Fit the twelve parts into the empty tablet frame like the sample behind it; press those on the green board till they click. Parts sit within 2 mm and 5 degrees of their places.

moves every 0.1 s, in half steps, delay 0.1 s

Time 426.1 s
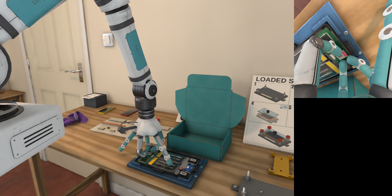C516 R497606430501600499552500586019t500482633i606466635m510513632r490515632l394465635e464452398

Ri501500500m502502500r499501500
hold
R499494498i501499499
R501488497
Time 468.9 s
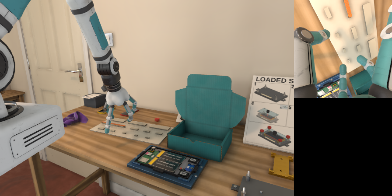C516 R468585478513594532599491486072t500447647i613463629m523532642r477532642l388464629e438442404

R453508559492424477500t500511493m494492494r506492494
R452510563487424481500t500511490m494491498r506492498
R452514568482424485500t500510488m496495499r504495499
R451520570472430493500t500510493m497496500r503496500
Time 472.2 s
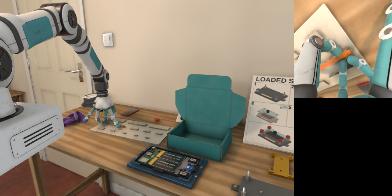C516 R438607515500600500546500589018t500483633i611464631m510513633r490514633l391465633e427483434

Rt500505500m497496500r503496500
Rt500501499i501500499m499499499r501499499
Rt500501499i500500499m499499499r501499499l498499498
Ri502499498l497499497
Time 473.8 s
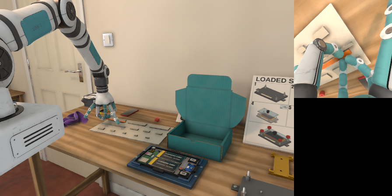C516 R440600513500600502546498589009t500488633i607465634m507510633r493510633l393465635e428477432

R549442430525500493500
R551454423532500493500
R557466414531502491500
R566472405526504489500
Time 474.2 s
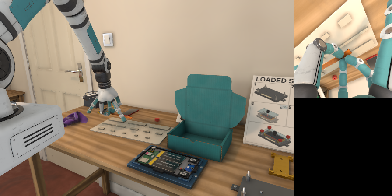C516 R451588498505597523546478586009t500488633i607465634m507510633r493510633l393465635e431454419

R570478399518504490500
R572484396506504492500
R574490397498506494500
R575496399494506494500
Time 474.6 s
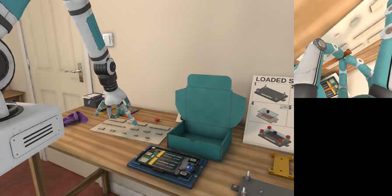C516 R466584476513594532546466582009t500488633i607465634m507510633r493510633l393465635e436442405

R575502399494504494500
R574506398494504494500
R574510398488506496500
R575516399479506501500
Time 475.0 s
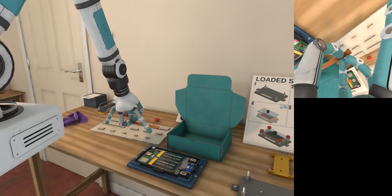C516 R482585454518595527548467581009t500488633i607465634m507510633r493510633l393465635e443438396

R576524403472504510500
R577532405466504518500
R569538414469504520500
R556542429477502514500
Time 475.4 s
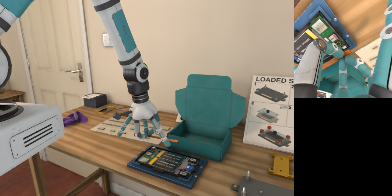C516 R498591433509599507553489584009t500488633i607465634m507510633r493510633l393465635e454440392

R538540446486502509500
R523534464
R512522481498500501500
hold
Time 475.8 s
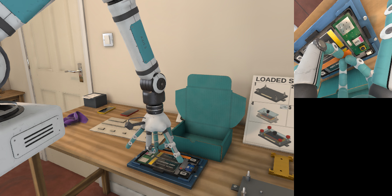C516 R506600423503600499554500584009t500488633i607465634m507510633r493510633l393465635e465448392

R499500498
hold
hold
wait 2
R497498499
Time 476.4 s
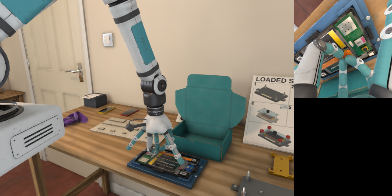C516 R506600422503600498553500585009t500488633i607465634m507510633r493510633l393465635e466449392

hold
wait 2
R494508502
R491518505
R493520505
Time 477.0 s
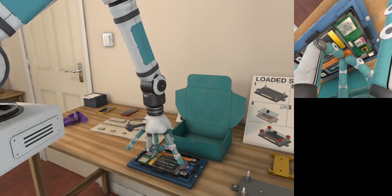C516 R505601423503600498553500584009t500488633i607465634m507510633r493510633l393465635e466449392

R496516501
R497512499
R497508499
R499504498
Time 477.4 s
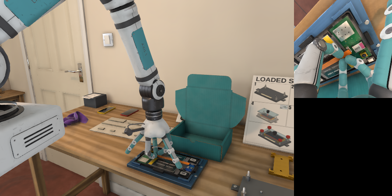C516 R504605423503600498554500584009t500488633i607465634m507510633r493510633l393465635e467452394

R499502498
hold
hold
hold
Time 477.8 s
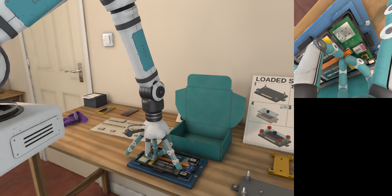C516 R504606423503600498553500584009t500489633i607465634m507510633r493510633l393465635e468452395

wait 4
Rl498499498
Rt500501500l499500499
Rt500499500m500501500r500501500l499500500
Rm501501500r499501500l499500499
Rt500498500
Rt500498500m501502500r499502500l499500500
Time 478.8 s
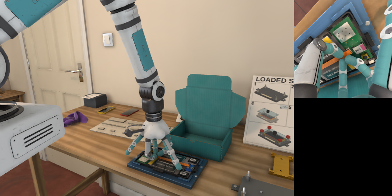C516 R504606423503600498553500584010t500488632i607465634m508510633r492511633l394466635e468452395

Rt500496500m502503500r498503500
Rt500495500i502499498m503504500r498503500l498499498
Ri504499497l497499497
Ri504499496m501501500
